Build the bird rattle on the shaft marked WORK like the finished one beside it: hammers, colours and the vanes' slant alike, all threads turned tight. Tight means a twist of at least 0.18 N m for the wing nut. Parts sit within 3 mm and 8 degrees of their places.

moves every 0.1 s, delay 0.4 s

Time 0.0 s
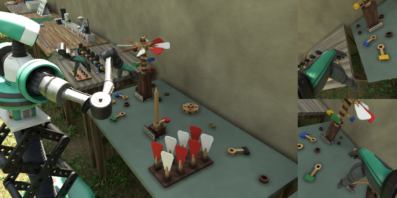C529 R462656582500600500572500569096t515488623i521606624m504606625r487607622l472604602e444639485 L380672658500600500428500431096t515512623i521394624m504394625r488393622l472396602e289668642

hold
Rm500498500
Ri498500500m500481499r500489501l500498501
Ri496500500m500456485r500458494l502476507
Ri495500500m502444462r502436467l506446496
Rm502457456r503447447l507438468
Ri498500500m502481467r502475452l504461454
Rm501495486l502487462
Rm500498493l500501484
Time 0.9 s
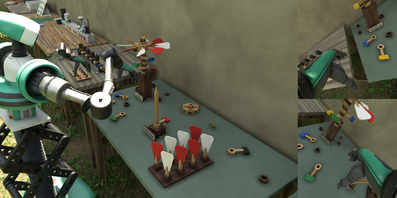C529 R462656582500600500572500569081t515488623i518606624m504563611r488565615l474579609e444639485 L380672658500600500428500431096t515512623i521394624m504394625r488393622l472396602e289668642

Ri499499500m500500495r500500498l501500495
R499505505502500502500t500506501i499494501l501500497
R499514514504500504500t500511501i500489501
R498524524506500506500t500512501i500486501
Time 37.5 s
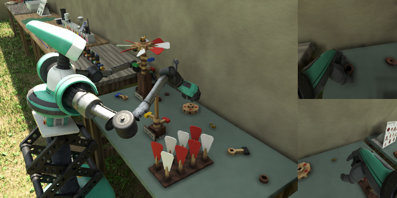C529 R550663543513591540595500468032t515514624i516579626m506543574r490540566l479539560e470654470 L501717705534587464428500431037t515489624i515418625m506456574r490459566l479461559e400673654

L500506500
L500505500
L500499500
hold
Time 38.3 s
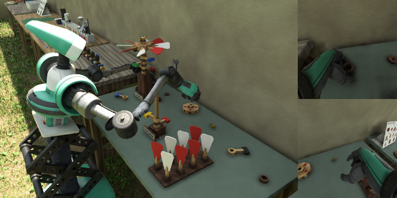C529 R550663543513591540595500468032t515514624i516579626m506543574r490540566l479539560e470654470 L501720705534587463428499431037t516489624i515418625m506456574r490459566l479461559e401672653

L500499500t499500500
L500498500
hold
L500498500
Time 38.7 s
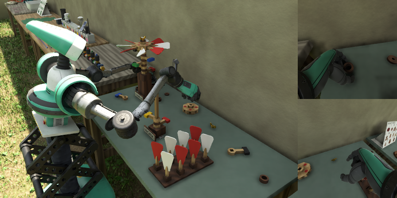C529 R550663543513591540595500468032t515514624i516579626m506543574r490540566l479539560e470654470 L501721705534587464428500431037t516489624i515418625m506456574r490459566l479461559e401673653

Lt501497500i500503500
Lt501495500i500505500
Lt500495500
Lt500496500i500505500
Lt500496500i500505500
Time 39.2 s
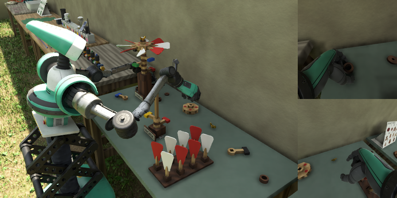C529 R550663543513591540595500468032t515514624i516579626m506543574r490540566l479539560e470654470 L501720705534587464428500431037t515489624i515418625m506456574r490459566l479461559e401673653

Li500505500
Lt500496500i500505500
Lt500496500i500505500
Lt500496500i500504500
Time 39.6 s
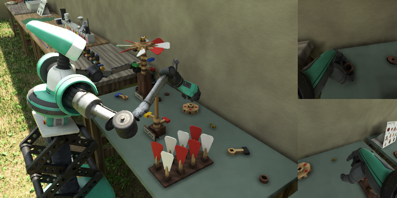C529 R550663543513591540595500468032t515514624i516579626m506543574r490540566l479539560e470654470 L501720705534587464428500431029t515484624i515423625m506456574r490459566l479461559e401672653

Lt500496500i500505500
Lt500498500i500502500
Lt500494499i500506499m500500499r500500499l500499499
Lt501490498i501510498m500500497r500500497l500500497
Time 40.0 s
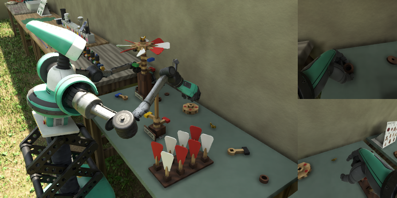C529 R550663543513591540595500468032t515514624i516579626m506543574r490540566l479539560e470654470 L501720705534587464428500431022t515479624i515429625m506456574r490459566l479461559e401672653

Lt501489497i501511497
Lt500487497i501513497m500500497r500500497l501500497
Lm500500497r500500497l501499497
Lm500500497
Lt501488498m500500497r500500497l500500498
Lm500500497r500500497l500500498
